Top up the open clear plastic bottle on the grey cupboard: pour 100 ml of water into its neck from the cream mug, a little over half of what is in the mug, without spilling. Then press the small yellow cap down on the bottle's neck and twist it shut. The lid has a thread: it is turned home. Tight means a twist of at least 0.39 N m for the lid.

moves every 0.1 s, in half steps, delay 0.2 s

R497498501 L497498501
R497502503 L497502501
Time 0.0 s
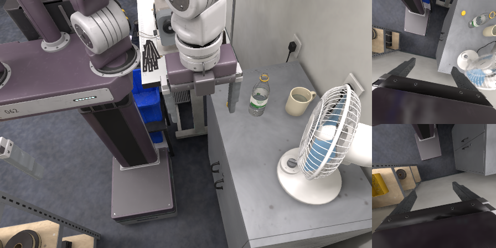C557 R406601285500600500599500515110e368523335 L500604320500600500599500515110e455517362

R497514503e500514500 L497512501e500514500
R497528501e500530500 L497526503e499530502
R497540501e500540500 L495540502e499540502
R497550501e500542500 L497550501e501542498
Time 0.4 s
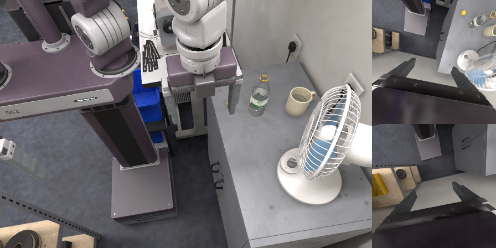C557 R406604285500600500599500515110e368526335 L500607320500600500599500515110e456520362

R497550501e500542500 L497550501e503542499
R497542501e500542500 L497542501e500542500
R497538501e499542502 L497538501e499542502
R497538503e499542502 L497536501e497542501
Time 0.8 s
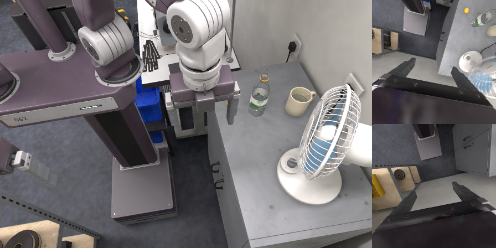C557 R406615285500600500599500515110e368535335 L500618320500600500599500515110e456529362

R497540503e500542500 L497540503e499542502
R497540501e500542500 L497538503e499542502
R497540501e500542500 L497538501e500542500
R496540500e499542502 L497538501e500542500
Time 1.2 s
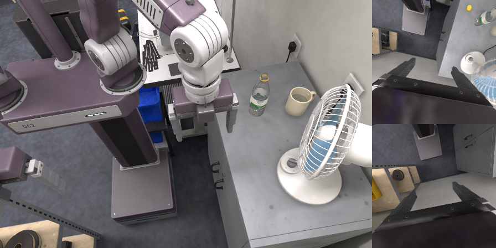C557 R406624285500600500599500515110e368544335 L500627320500600500599500515110e456538362

R497540501e499542502 L496540500e500542500
R497534501e499540502 L496534500e497540501
R497522503e499534502 L497522501e497534503
hold
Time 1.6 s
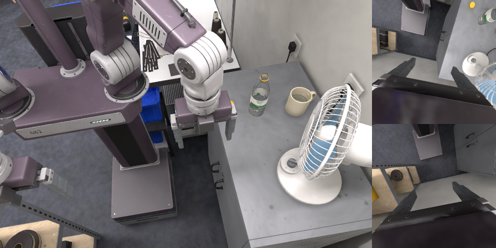C557 R406632285500600500599500515110e368553335 L500635320500600500599500515110e456547362

hold
hold
hold
R497500501
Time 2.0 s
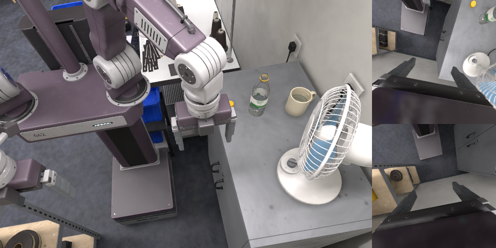C557 R406633285500600500599500515110e368555335 L500636320500600500599500515110e455549362

R499500502501500498500 L499498504500498500460
R510502508507504494500 L504496512500494500460
R523508518513510488500 L511494526500486500460
R546516529523518479500 L524492546500474500476
R569524543535524471500 L537490564500464500500
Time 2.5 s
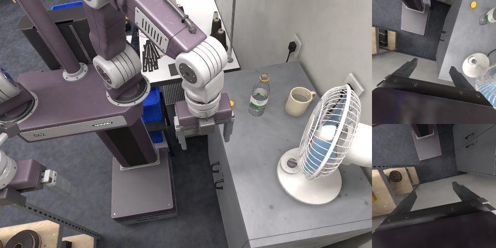C557 R407634286502600502599498514110e368555335 L500636321500600500599500517084e456549362

R591532554544532466500 L547490581501454498500
R603538561547536463500 L554490591501448498500
R608544563548538466500 L558494597500446500500
R610546564547538469500 L560498597502446501500
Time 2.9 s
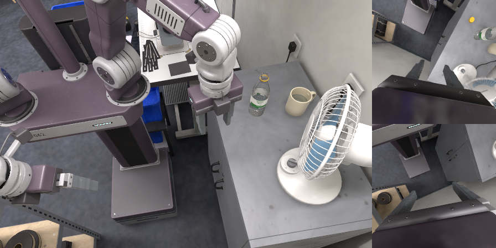C557 R424640296526593527597476489110e372561327 L510634336500600500589500546060e457549368

R610548564545536475500 L563502596503444499500
R607548562543534479500 L563506594503444499500
R605550561542532480500 L563510594503446499500
R604550559542532482500 L564514593503446499500
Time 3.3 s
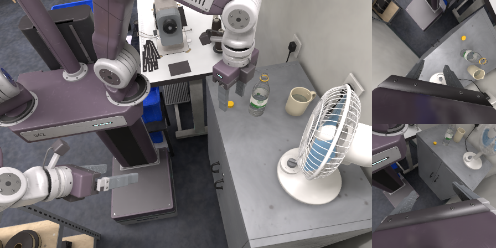C557 R448650309552573544583468455110e380570322 L523634356499600499564501577060e465551372

R602552558541530484500 L565518591503446497500
R600554557540528486500 L565522591501446496500
R600556557539526488500 L564526588501446498500
R598554557539522490500 L563528584503448499500
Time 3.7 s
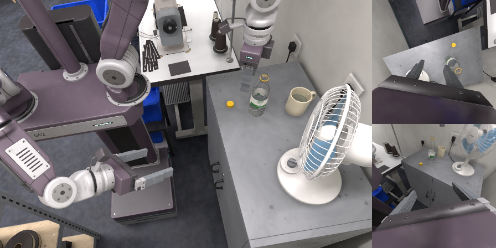C557 R471661321570551550567477430110e392584320 L537638375499600499528501596060e477556378

R591550554534520490500 L558528575503454499500
R577544544530518490500 L546524562501462498500
R552532532522514494500 L532516543501474498500
R529520520515508495500 L517510526501484498500
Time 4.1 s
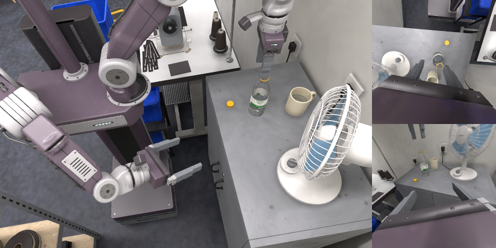C557 R492673333580533550555494417110e404604323 L551644392499600499493501600060e489567385

R512508509 L504504510
hold
hold
L498498499
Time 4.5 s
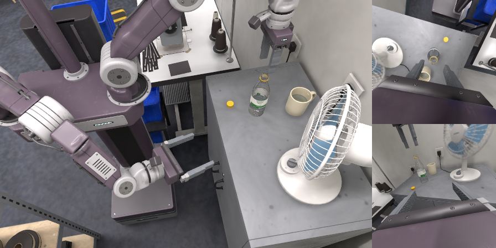C557 R498676336583526549551500414110e406610325 L554646397499600499483501598060e492570387

hold
hold
hold
L496496499
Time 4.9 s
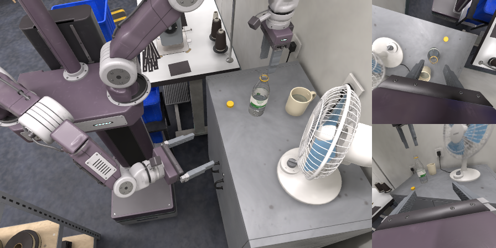C557 R498676336583526549551500414110e406610325 L554646397500600499483501599060e492570387

R496496500
hold
hold
hold
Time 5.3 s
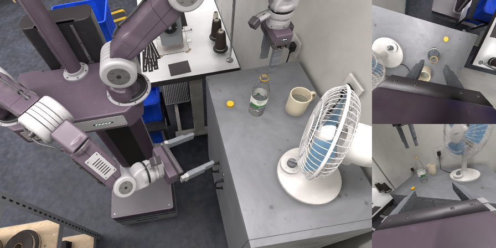C557 R498676336583526549551500414110e406609325 L554646397500600499483501599060e492569387

L497504501
R498500499 L497512501
L498524499
L498536499503500499500
L498546499
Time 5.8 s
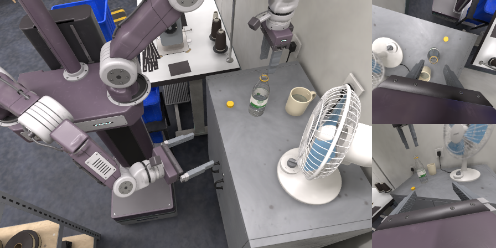C557 R498676336583526549551500414110e406610325 L555648397500600499483501599060e492570387

L498548499
L498542499
L498534499
L497524501
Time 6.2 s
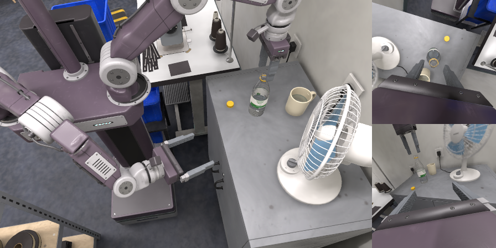C557 R498676336583526549551500414110e406610325 L555657397500600501483499599060e494572387

L497514501
L496506500
hold
L498498499
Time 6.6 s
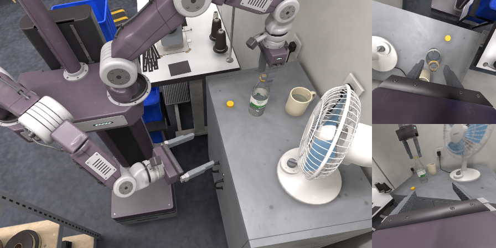C557 R498676336583526549551500414110e406610325 L555662397500600501483500599060e495573387

hold
L498498499500500500495
hold
hold
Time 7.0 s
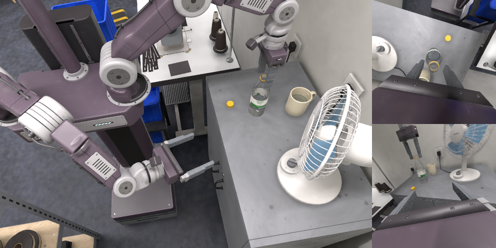C557 R498676336583526549551500414110e406610325 L555663397500600501483499599060e495573387

L496498500500500500495
hold
L498498499500500500495
L498498499
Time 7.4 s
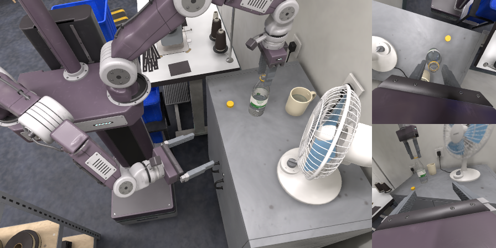C557 R498676336583526549551500414110e406610325 L555663397500600501483499599050e495573387

L498498499500500500495
hold
L496498500500500500495
hold
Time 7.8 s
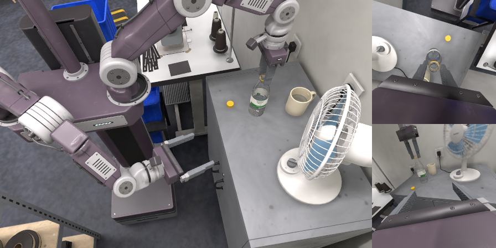C557 R498676336583526549551500414110e406610325 L555663397500600501483499599040e495573387

L498498499501500498495
hold
L498498499500500500495
hold
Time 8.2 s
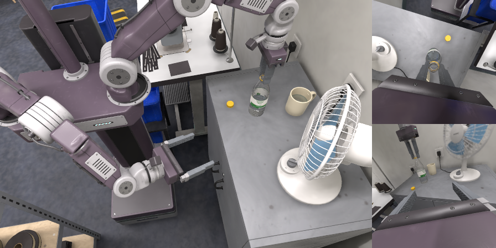C557 R498676336583526549551500414110e406610325 L555663397500600501483499599030e495573387

L497498501500500500495
hold
hold
hold
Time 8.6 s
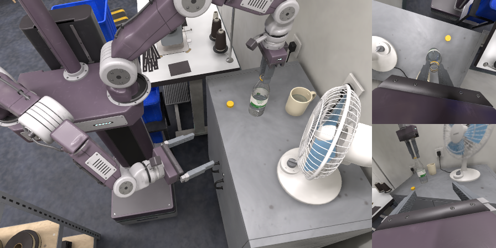C557 R498676336583526549551500414110e406610325 L555663397500600501483499599026e495573387

hold
L496490499
L496482499
L490468492
L483460484
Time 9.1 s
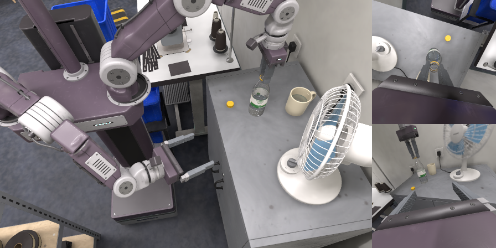C557 R498676336583526549551500414110e406610325 L555662397500600501483499599026e494573387

L471464469500498500500
L460474456
L450484443
L443492434497498501500
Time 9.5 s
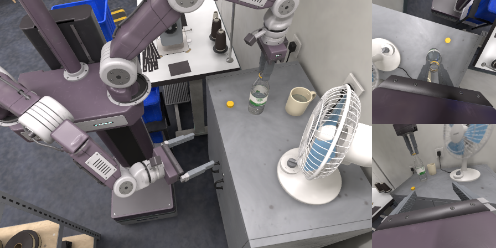C557 R498676336583526549551500414110e406610325 L551655392501600501482499598025e489566383

L438496428
R497498501 L435496425499498502500
R501498503 L434498422499498502500
R505500504 L434498422499496502500
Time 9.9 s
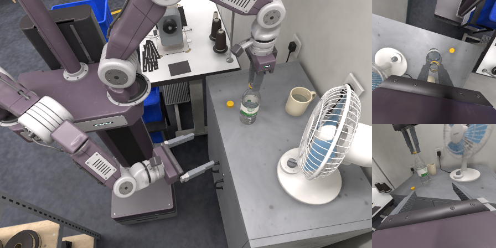C557 R498676336583526549551500414110e406610325 L539654378501600501481500598025e479558377

R510504508 L434498422
R514506512 L437498421497496501500
R520508515 L439500422497496501500
R526510517 L441500422499496502500
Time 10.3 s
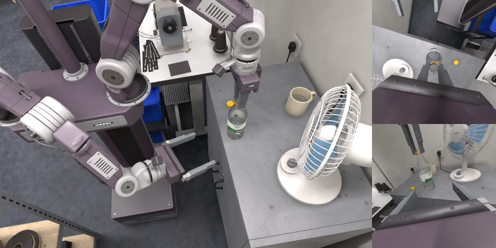C557 R500677337583526549551500414110e407612326 L525654361501600501479499598025e470553371

R529510518 L443500434499496502500
R529510520500502500500 L444500445
R523508518 L447498459497498501500
R518504514 L453496472
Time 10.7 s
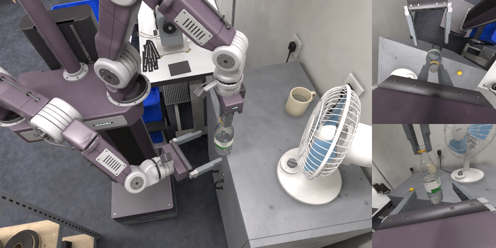C557 R506679341583526549551500414110e409617330 L513655346501600501476499597025e463551366

R512504509 L464496481
R507502505 L477498488
L490498494500500500500
R499498502
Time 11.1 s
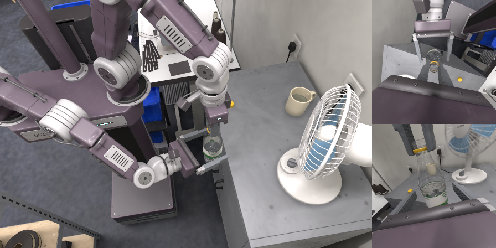C557 R510681343583526548550500414110e410621332 L505655340500600500475500597025e459550366

hold
hold
hold
hold
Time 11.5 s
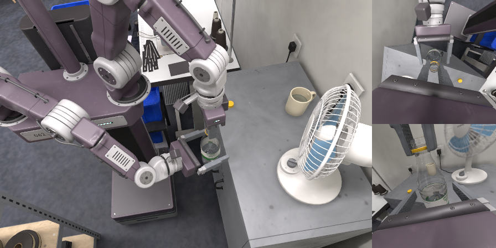C557 R510681343583526548550500413110e410621332 L504655339500600500475500597025e459549366

L497496503
R496498500
hold
hold
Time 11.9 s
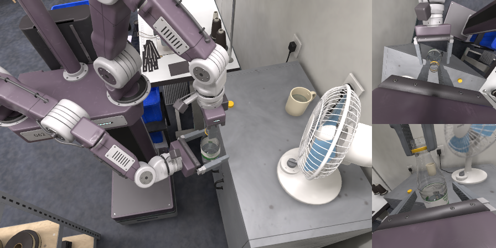C557 R510681343583526548550500413110e410621332 L504655340500600500475500597025e459549366

hold
R497496501500500500460
R497498501500500500460
R497498501500500500460
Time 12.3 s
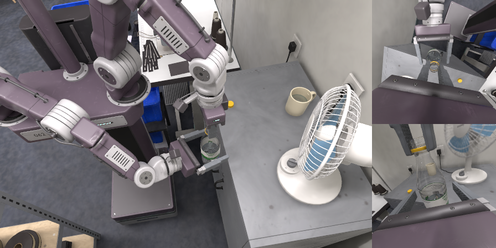C557 R510681343584526548550500413110e410621332 L504655340500600500475500597025e459549366

R497498503500500500460
R497498503500500500482
R497498501
hold
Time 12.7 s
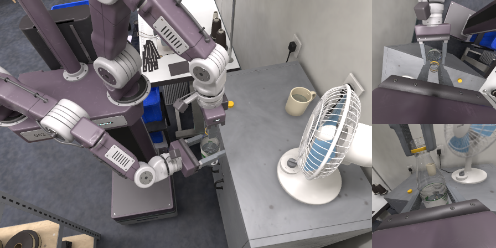C557 R510681344583527548550500413070e410620332 L504655340500600500475500597025e459549366

hold
L497498501500500500505
hold
R497498501500500500493
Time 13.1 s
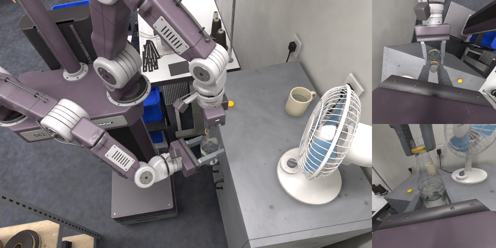C557 R510681343583527548550500413058e410621332 L504655340500600500475500597023e459549366

R497498501500500500504
hold
hold
hold
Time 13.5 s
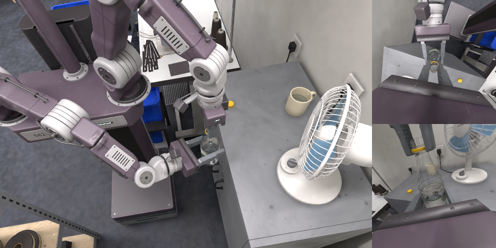C557 R510681343583527548550500413058e410621332 L504655340500600500475500597023e459549366

hold
L496498500500500500540
L496498500500500500540
L497498501500500500540
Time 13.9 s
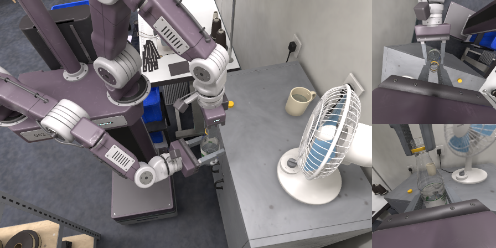C557 R510681343583527548550500413058e410621332 L504655340500600500475500597023e459549366

L497498501500500500540
L497498501500500500540
L497498501501500498540
L497498501501500498540
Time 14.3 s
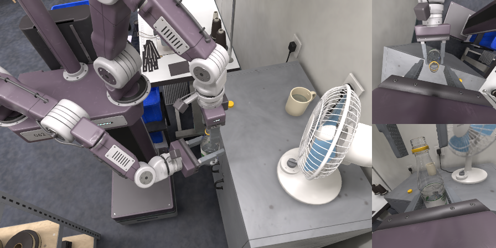C557 R510681343583527548550501413058e410621332 L504655340500600500475500597063e459550366

R496496500 L497498501500500500517
hold
L497498501
L497490501
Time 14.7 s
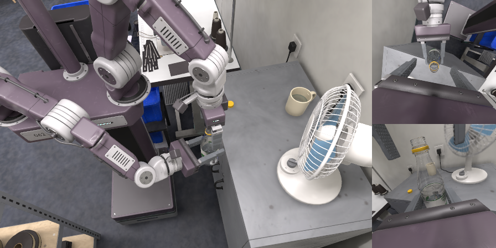C557 R510681343583527548550500413058e410621332 L504655340500600501475499597110e459549366

L496474500
L500464506494492500500
L503462519487480501500
L509480532477464504500
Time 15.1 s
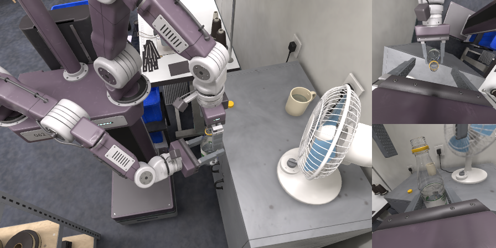C557 R510681343583527548550501413058e410621332 L504652340500600500475500597110e457549367

L515508543467450506500
L521528549464442509500
L524536553464440514500
L530540555466440514500
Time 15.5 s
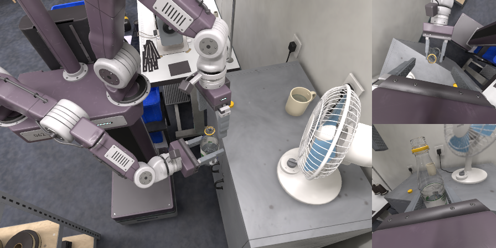C557 R510681343583527548550500413058e410621332 L507650347499598480447516583110e457548374

L540542557470436511500
L549544561474434511500
L558544564477434508500
L570544567480434507500
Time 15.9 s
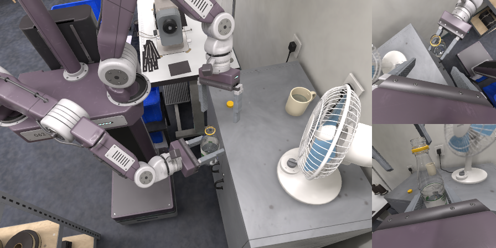C557 R510681343583527548550500413058e410621332 L514658357503591459418525551110e466551380

L578544568481432505500
L583544566480430503500
L587544567478432500500
L592542567475432497500
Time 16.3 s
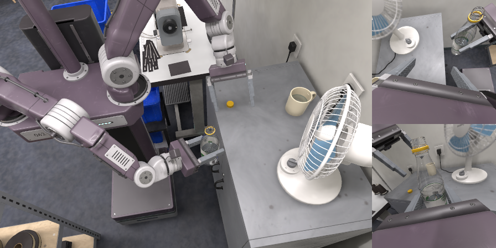C557 R510681344583527548550500413058e410620332 L531669373523583449403523494110e481562395

L595540568473432493500
L600538568471436491500
L602538569468438489500
L599534566467440487500
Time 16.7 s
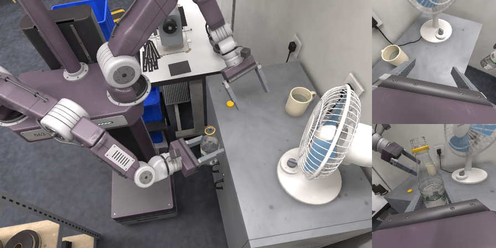C557 R510681344583527548550500413058e410620332 L551679388549572451419518444110e490576407

L595530560465446484500
L576522548469458485500
L550514531478472489500
L529504514488484493500
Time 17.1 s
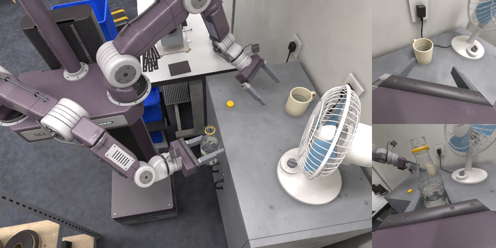C557 R510681344583527548550500413058e410620332 L572687402573556460449505414110e496594414

hold
L502496494
hold
hold
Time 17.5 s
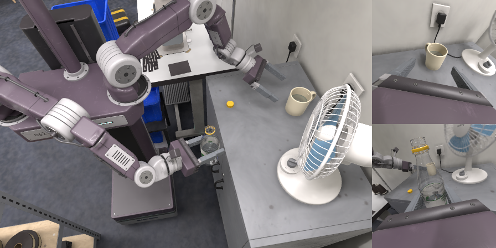C557 R510681344583527548550500413058e410620332 L577688405579550464458500409110e497598414

hold
hold
L498498495
hold
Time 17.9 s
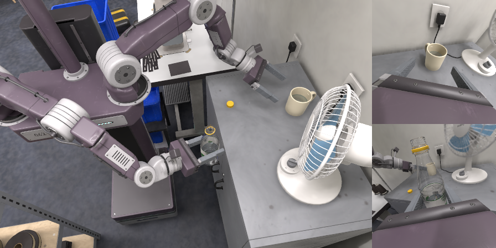C557 R510681344583527548550500413058e410620332 L577688405579550464458500409110e498598414

hold
hold
L506502496
L516508491
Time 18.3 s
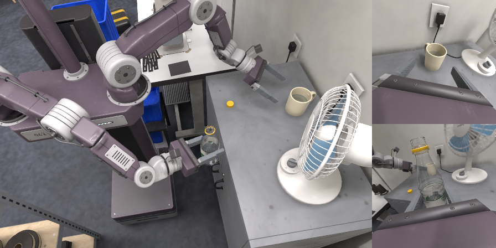C557 R510681344583527548550500413058e410620332 L577688404579550464458500409110e498598414

L531518482
L546526476
R498498499 L557534471
L559536470
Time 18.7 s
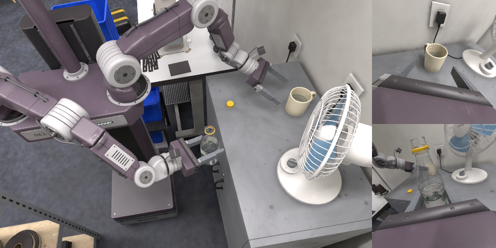C557 R510681344583527548550500413058e410620332 L582692402578550463458500409110e501604411

L554532472
L544526477
L531518482
L520510489
